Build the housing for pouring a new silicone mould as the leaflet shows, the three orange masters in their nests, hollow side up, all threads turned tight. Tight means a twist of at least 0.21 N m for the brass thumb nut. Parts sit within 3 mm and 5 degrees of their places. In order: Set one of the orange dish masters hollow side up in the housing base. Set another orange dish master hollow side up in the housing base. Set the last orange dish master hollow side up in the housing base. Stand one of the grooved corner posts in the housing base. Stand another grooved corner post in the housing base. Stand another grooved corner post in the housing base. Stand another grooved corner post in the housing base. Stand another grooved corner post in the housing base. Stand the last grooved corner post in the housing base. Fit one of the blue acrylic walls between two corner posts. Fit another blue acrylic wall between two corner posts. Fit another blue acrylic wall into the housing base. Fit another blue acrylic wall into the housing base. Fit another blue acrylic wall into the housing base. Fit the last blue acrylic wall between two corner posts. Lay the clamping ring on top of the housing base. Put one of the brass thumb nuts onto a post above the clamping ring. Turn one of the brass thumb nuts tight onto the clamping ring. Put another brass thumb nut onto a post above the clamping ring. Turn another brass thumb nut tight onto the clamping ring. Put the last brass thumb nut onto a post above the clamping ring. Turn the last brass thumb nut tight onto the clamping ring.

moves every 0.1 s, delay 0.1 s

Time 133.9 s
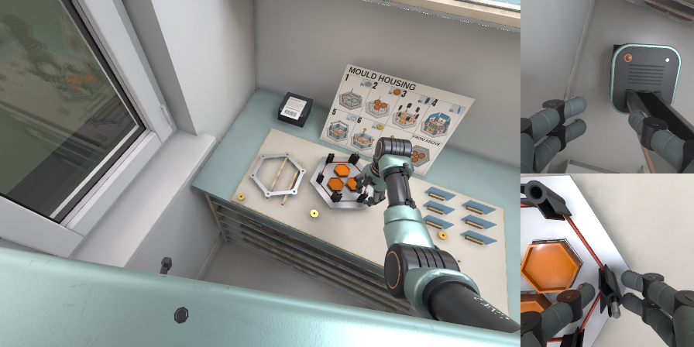C559 R586689342504600495550494413025t500479646i512522647m488522647e569618267 L441680262500600500599500484038t500528646i512473647m488473647e428601186

hold
R500498499
R500491498501500501500
R500478498502500501500
R500467498503500502500
R500460499503500503500
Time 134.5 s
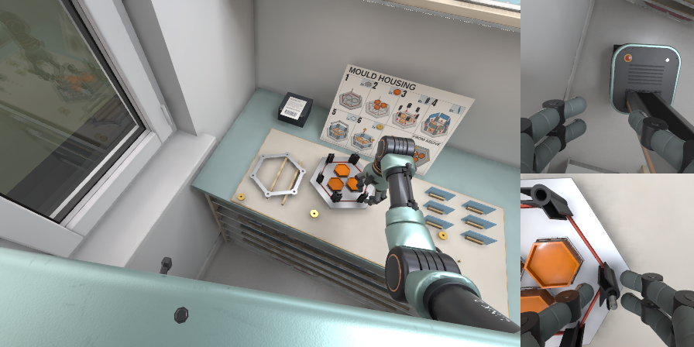C559 R586683342502600498550497413024t500479646i512520647m488520647e570619265 L441680262500600500599500484038t500528646i512473647m488473647e428601186

R500469498502500502500
R500484499
hold
hold
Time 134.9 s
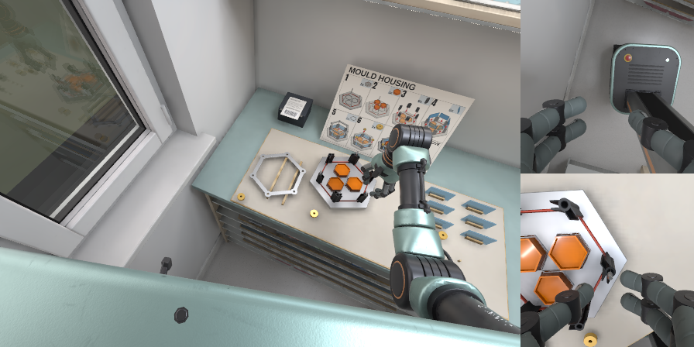C559 R586673342500600500550500413024t500479646i512520647m488520647e571620264 L441680262500600500599500484038t500528646i512473647m488473647e428601186

hold
hold
hold
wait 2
R500499499 B501499505
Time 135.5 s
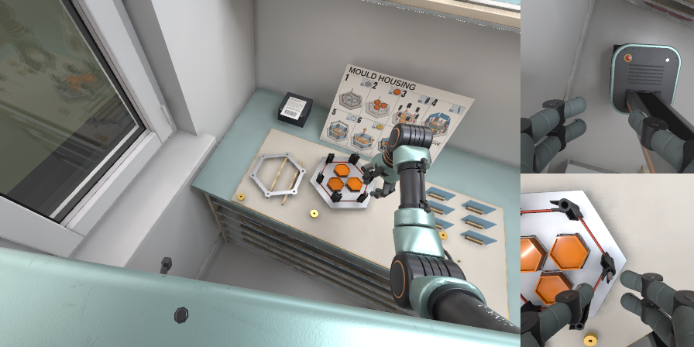C559 R586673342500600500550500413024t500479646i512520647m488520647e571620264 L441680262500600500599500484038t500528646i512473647m488473647e428601186

B505498519
B510496537
B515494552
B516492559
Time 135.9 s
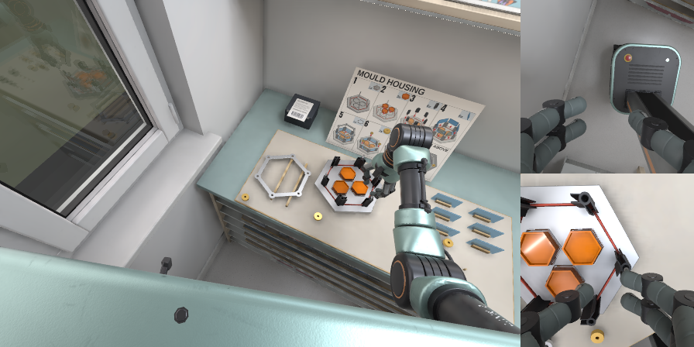C559 R586673342500600500550500413024t500479646i512520647m488520647e571620267 L441680262500600500599500484038t500528646i512473647m488473647e430601186

B515493555
B513494547
B508497529
hold
